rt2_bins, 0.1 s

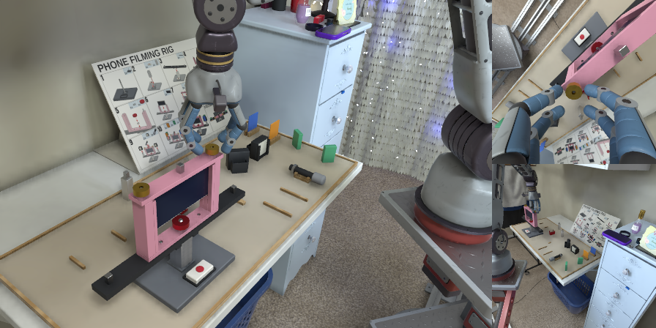R 788 -122 1069, -1 -10 -99, 100 -8 0, 31, tips 19 -24 147, 18 24 147, -18 23 146, -18 -23 147. Base. Camera 940 519 1429, -28 -80 -52, -96 28 7

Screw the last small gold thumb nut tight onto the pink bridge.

0 128 128 128 128 128 128 191 128 128 128 128 128 128 128 128 128 128 128 128 128 128 128
